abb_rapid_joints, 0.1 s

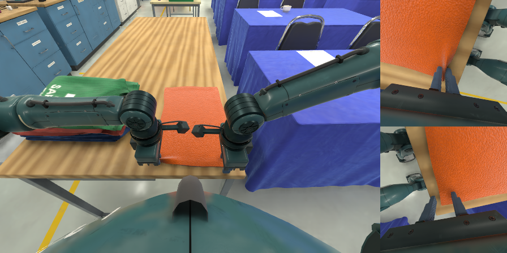R joints 110 30 -121 129 88 -65 5, 330 -104 818, 6 -2 -100, 100 1 6, 36. L joints 79 37 -89 126 76 -91 -1, 344 101 815, 7 1 -100, -100 1 -7, 10. Torso joints 297. Base. Head 0 48. Camera 108 0 1223, 67 0 -74, 0 -100 0
T_ROB_R: MoveAbsJ [110.3,30.0,-120.8,128.6,88.1,-64.9,4.8], vmax, fine, tool0;
T_ROB_R: g_MoveTo 36.4;
T_ROB_L: MoveAbsJ [79.2,36.8,-89.2,126.1,75.7,-90.8,-1.3], vmax, fine, tool0;
T_ROB_L: g_MoveTo 10.1;
Set_torso [297.3];
Set_base [0.0,0.0,0.0];
Set_head [0.0,48.1];

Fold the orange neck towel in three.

T_ROB_R: MoveAbsJ [110.3,30.0,-120.8,128.5,88.1,-64.9,4.7], vmax, fine, tool0;
T_ROB_L: MoveAbsJ [79.1,36.8,-89.4,125.4,75.4,-90.6,-1.8], vmax, fine, tool0;
T_ROB_L: g_MoveTo 7.2;
Set_base [-0.3,-0.1,0.0];
